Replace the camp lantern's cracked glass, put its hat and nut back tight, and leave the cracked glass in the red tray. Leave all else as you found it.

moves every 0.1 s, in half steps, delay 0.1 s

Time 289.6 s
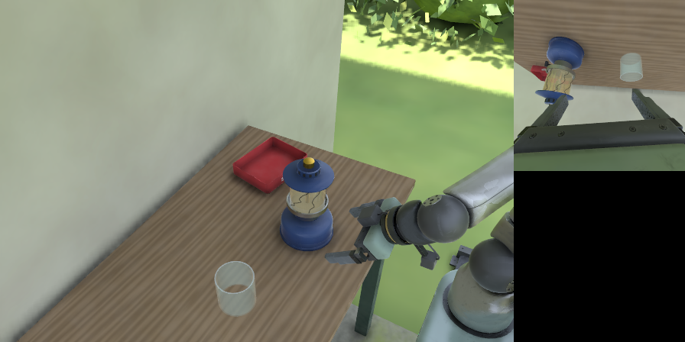C540 R533679407442567547449515416110e647619416

hold
R500496500
R500490500e500490500
R500480500e500478500
R500470500e500468500
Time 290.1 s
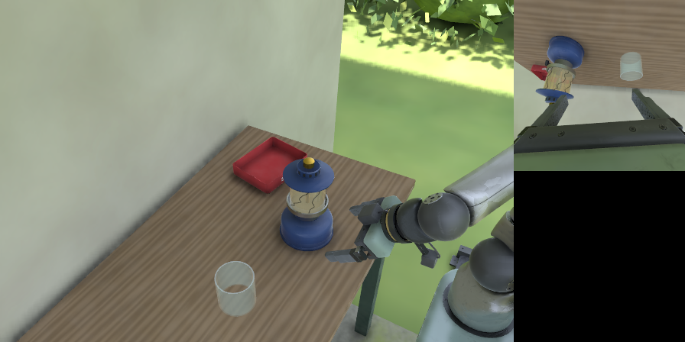C540 R533677407442567547449515416110e647618416

R500462500e500462500
R500454500e502460501
R500450500e502460501
R500454500e500460500
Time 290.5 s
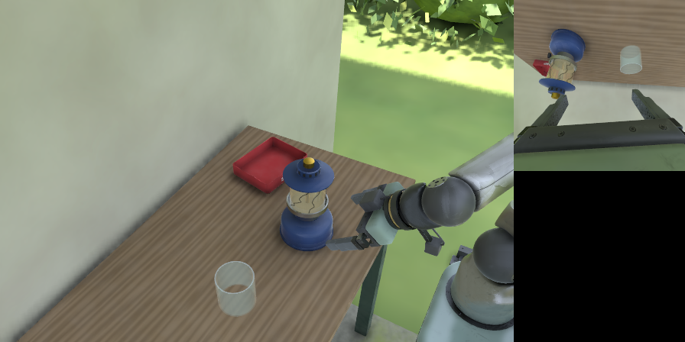C540 R533667407442567547449515416110e647610416

R500460500e500460500
R500462500e500460500
R500460500e500460500
R500462500e500460500
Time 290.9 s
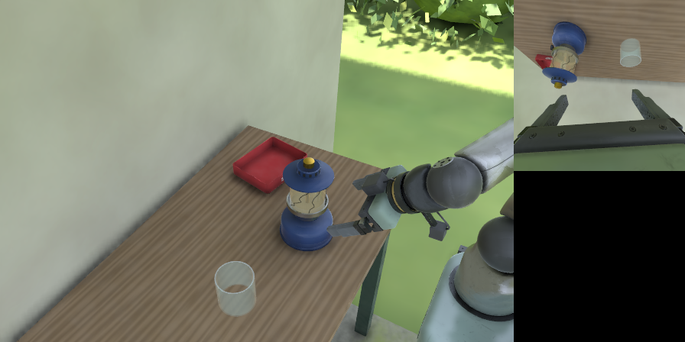C540 R533658407442567547449515416110e648601417

R500462500e500460500
R500462500e500460500
R500460500e500460500
R500460500e500460500
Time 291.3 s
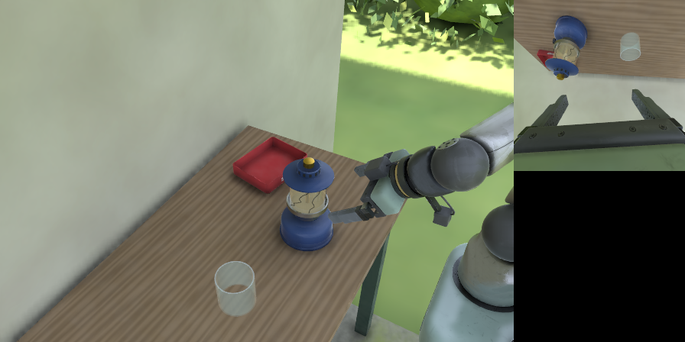C540 R533649407442567547449515416110e648592417

R500460500e500460500
R500462500e500460500
R500462500e500460500
R500462500e500460500
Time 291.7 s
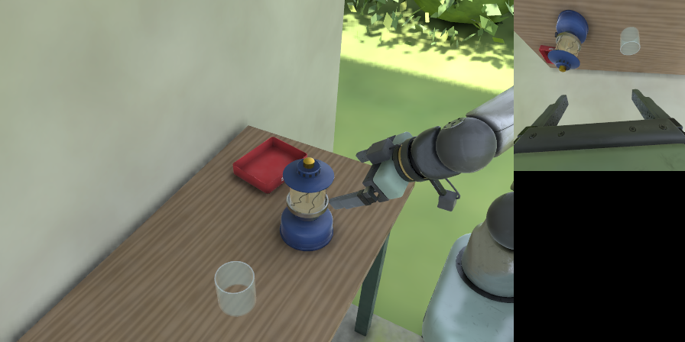C540 R533640407442567547449515416110e647583417

R500458500e500460500
R500460500e500460500
R500460500e500460500
R500462500e500460500
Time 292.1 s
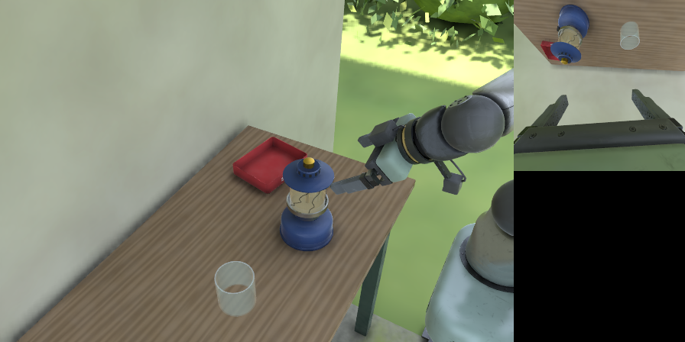C540 R533632407442567547449515416110e647575417

R500460500e500460500
R500464500e500460500
R500472500e498460499
R500482500e498470499
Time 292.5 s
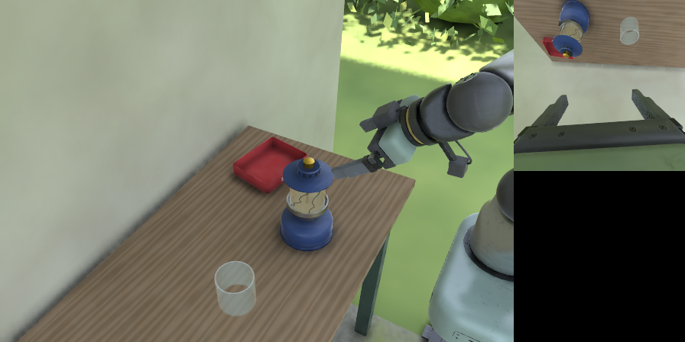C540 R533623407442567547449515416110e647566417

hold
hold
hold
hold
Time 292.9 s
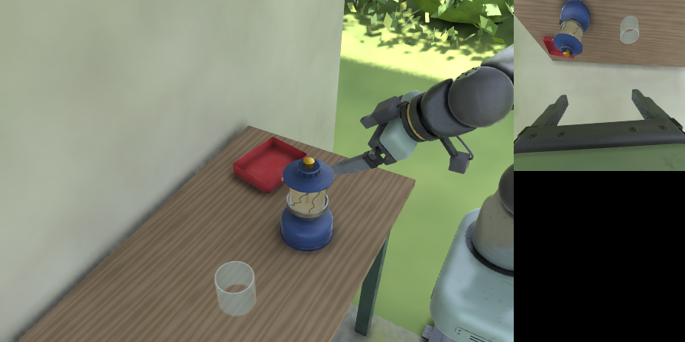C540 R533622407442567547449515416110e647562416

hold
R498502504497504501460
R498504510495512502460
R498510519491520505460
R497514525489528506476
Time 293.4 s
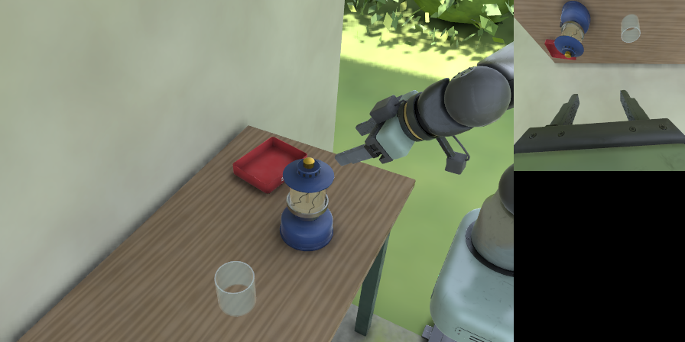C540 R533623408444567549443512419070e646562416

R496516529488532508500
R494518528486534507500
R496518529486534507500
R496518529486534507500
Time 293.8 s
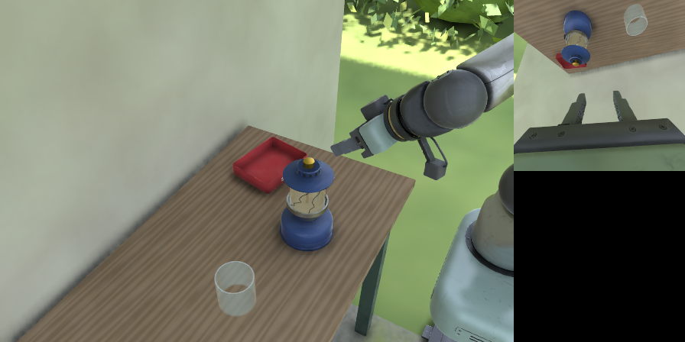C540 R532626415453570554425501434046e642560413

R498518530486534507500
R498518530486534507500
R496518529486534507500
R497518527486534507500
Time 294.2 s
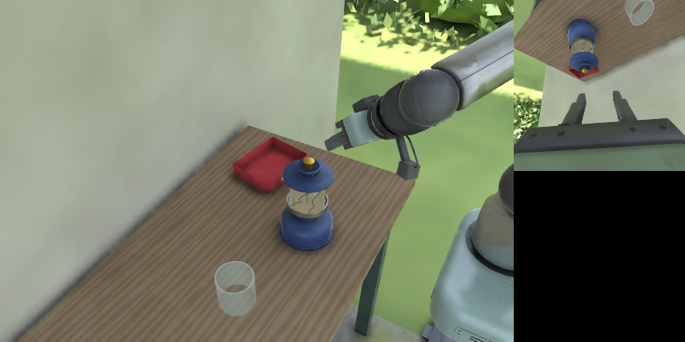C540 R532631421464574557410490457046e636559410

R497518527486534507500
R497518527486534507500
R496518529486534507500
R497518527486534507500
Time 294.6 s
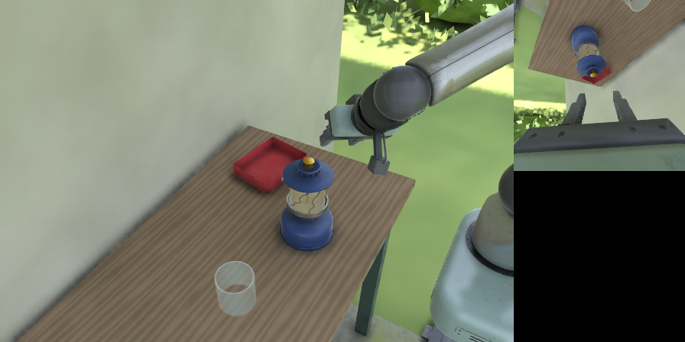C540 R531635427475578557403482483046e630558409

R495518526488534508500
R496518524488534508500
R497518525486534507500
R497516525485534509500
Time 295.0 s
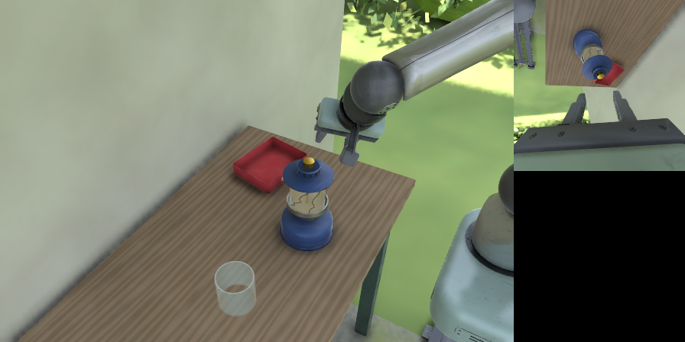C540 R530639433485583554404476511046e624558409

R495518526486534507500
R496518524486532507500
R494518524486532507500
R496516524488534508500
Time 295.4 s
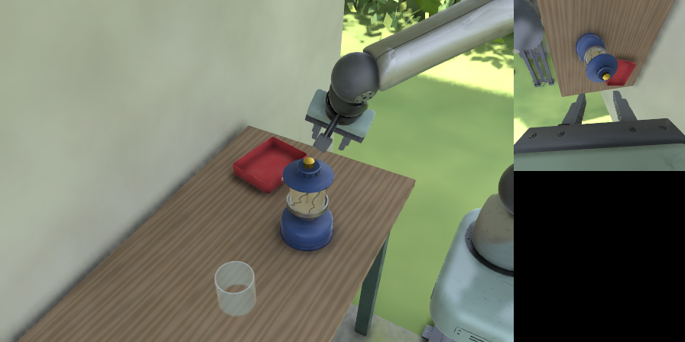C540 R529643439494588547411473538046e618558409

R494518524488534508500
R496518523486534507500
R496516523486534507500
R495516522486534507500
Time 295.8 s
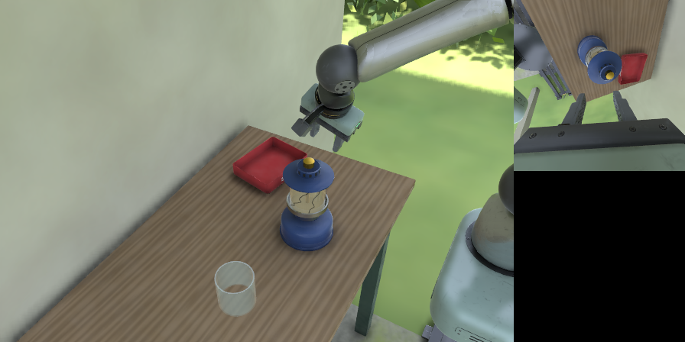C540 R528647444500592539427474563046e612559410

R495518522486534507500
R494516524488534508500
R495516522488534508500
R495516522486534507500
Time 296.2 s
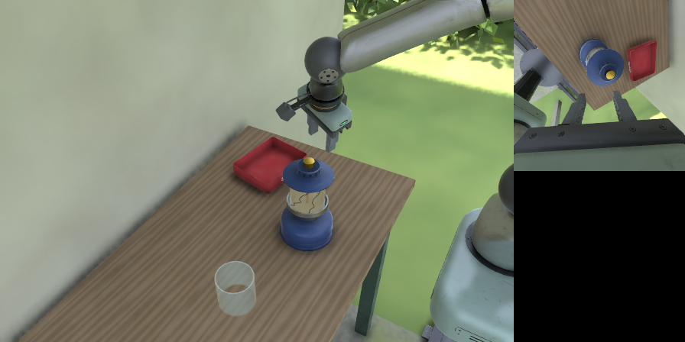C540 R527650449504596529447477582046e606559412

R492516523486534507500
R492518523486534507500
R493518521486534507500
R495516522486534507500
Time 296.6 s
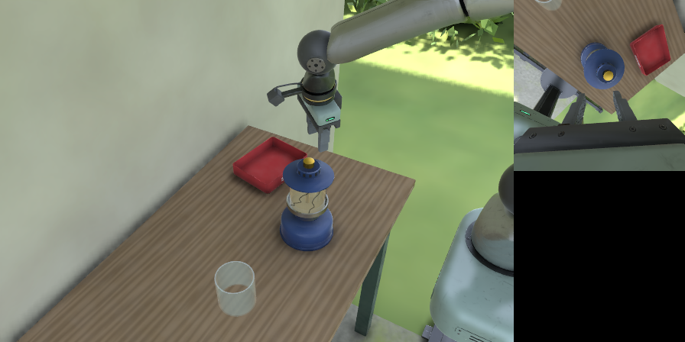C540 R525654454505598517472485595046e601560414

R494516524488534508500
R492516523488534508500
R491516520486534507500
R493514521487530505500
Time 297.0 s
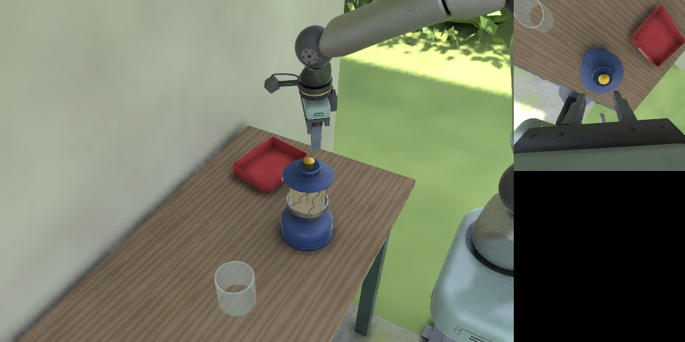C540 R524658459503600506498494600046e597562417

R495510515491522505500
R497506507497514503500
R499502502497506501500
R499500502
